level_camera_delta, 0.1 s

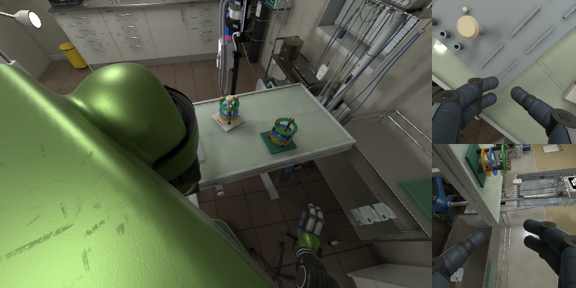R 341 615 104, 46 17 87, 8 -99 15, 49, tips 0 -34 145, 12 33 146, -12 33 146. L -160 595 498, -1 100 -2, 56 2 83, 16, tips 0 17 145, 12 -15 147, -12 -16 146. Base. Head 52 57. Camera 812, 0 84 55, 100 0 0

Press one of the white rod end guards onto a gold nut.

R500500500t500500500i500500500m500500500 L438523491500488501499t500499500i500500500m500500500 B500500500
